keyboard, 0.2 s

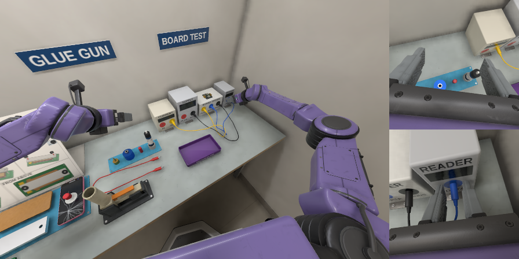R 232 490 698, -38 65 66, 86 0 50, 30. L -293 326 349, -6 67 74, 100 0 9, 94. Base. Head -13 48. Camera 1333, 0 74 67, 100 0 0

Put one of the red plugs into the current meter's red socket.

R> d4 r12 s8 q1 L> d3 f6 s2 e3 x40
